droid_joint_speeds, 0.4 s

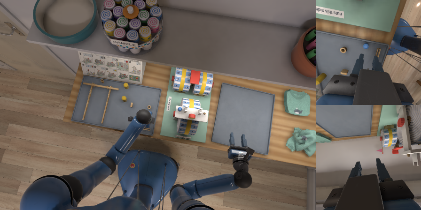R joints 59 -7 134 48 -86 132, 411 -450 302, 87 -1 -50, -3 100 -7, 46. L joints -27 6 102 2 -104 -62, 431 26 100, 3 -6 -100, -100 0 -3, 29. Torso joints 837. Base. Camera 276 -62 1312, 22 4 -98, 18 -98 0

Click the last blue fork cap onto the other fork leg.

[0.00, 0.00, -0.01, 0.00, 0.00, 0.00, 0.51, -0.05, 0.10, -0.22, -0.05, 0.05, 0.03, 0.69, 0.000, 0.000, 0.001, 0.001]
